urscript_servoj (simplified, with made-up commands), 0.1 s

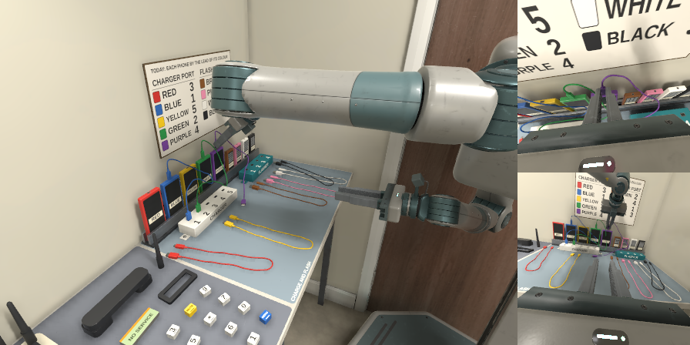R joints -4 5 -78 123 -73 -67 -123, 371 133 113, 96 28 -10, 28 -96 1, 26. L joints 93 33 -107 93 -136 72 95, 814 244 182, 68 24 -70, 34 -94 1, 11. Torso joints 727. Base. Camera 7 814 569, 64 -61 -46, -69 -72 -1
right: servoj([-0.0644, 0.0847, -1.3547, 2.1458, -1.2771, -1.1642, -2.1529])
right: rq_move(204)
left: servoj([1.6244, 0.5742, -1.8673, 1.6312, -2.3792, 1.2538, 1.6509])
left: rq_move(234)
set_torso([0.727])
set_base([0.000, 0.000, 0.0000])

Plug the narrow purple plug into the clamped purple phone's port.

right: servoj([-0.0625, 0.0837, -1.3523, 2.1450, -1.2722, -1.1642, -2.1545])
left: servoj([1.6036, 0.5686, -1.8677, 1.6060, -2.3718, 1.2339, 1.6418])
left: rq_move(255)
set_base([0.000, 0.000, -0.0003])
